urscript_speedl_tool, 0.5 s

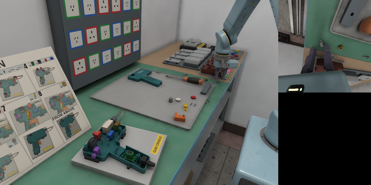R 394 382 912, 0 100 -1, -100 0 1, 23. Base. Camera 414, 1 46 89, 100 -1 0

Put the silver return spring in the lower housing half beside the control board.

speedl(in_tool([-0.002, -0.005, 0.026, 0.01, -0.02, 0.00]), a=5)
rq_move(173)
set_base([0.000, 0.000, 0.000])
